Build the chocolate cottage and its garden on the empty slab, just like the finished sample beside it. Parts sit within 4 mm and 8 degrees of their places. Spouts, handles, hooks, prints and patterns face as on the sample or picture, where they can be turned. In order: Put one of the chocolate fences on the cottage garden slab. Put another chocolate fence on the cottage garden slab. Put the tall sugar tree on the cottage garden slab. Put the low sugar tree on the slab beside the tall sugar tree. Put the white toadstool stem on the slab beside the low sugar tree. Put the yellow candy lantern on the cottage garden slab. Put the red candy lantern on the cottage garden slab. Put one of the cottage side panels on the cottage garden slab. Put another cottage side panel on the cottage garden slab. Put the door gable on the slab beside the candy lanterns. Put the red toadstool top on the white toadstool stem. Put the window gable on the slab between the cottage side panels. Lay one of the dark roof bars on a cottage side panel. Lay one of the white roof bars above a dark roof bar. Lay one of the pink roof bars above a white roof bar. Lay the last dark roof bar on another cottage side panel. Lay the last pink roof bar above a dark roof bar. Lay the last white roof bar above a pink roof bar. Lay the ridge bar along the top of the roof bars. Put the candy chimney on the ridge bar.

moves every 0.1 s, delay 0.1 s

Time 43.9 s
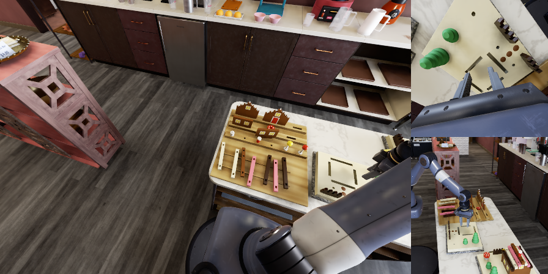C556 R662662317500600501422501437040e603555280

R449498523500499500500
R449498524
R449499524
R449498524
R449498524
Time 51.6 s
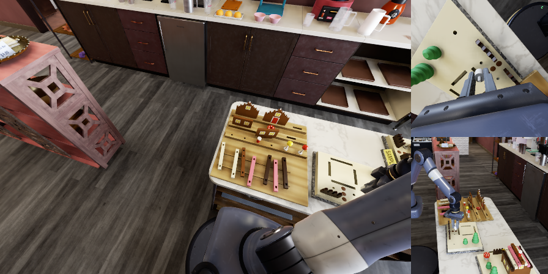C556 R666666297500600501423500436021e606553271

R544505472
R536510477
R526513483
R515512490
R505508496
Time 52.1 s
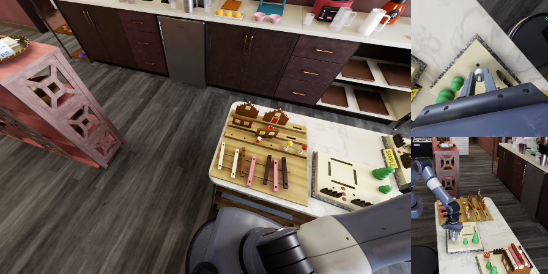C556 R683672286500600501423500436021e617564266

R500503500
hold
hold
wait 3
R498499500
hold
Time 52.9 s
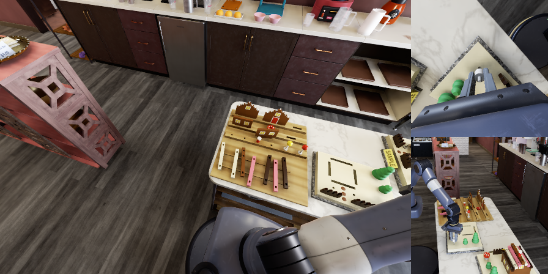C556 R683673286500600500423500436021e618564266

hold
R499500500
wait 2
R500502499
R500504499
R500506499
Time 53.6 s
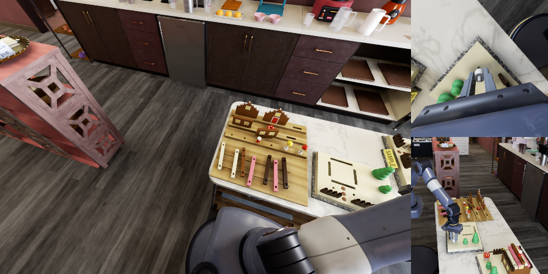C556 R683674286500600500423500436021e618565266

R499507500
R499508500
R499509500
R499508500
R499505500
